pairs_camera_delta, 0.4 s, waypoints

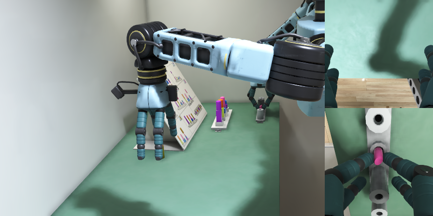R 413 -14 1805, 8 95 29, -96 0 26, 9, tips 18 -13 131, 19 12 132, -19 26 131, -19 -26 131. L -9 72 927, 8 95 28, 25 -30 92, 112, tips 19 66 131, 19 -66 131, -19 -66 131, -19 66 131. Base. Camera 582, -8 -95 -29

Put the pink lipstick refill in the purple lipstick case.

R: position x=-1 y=-17 z=-5 rotation rx=+0.3 ry=+0.3 rz=-0.1 grip=-9 thumb thumb_x=-1 thumb_y=+3 thumb_z=-1 index index_x=+0 index_y=-5 index_z=-1 middle middle_x=+0 middle_y=+0 middle_z=+0 ring ring_x=+0 ring_y=+0 ring_z=+0 | L: position x=+0 y=+0 z=+0 rotation rx=+0.0 ry=+0.0 rz=+0.1
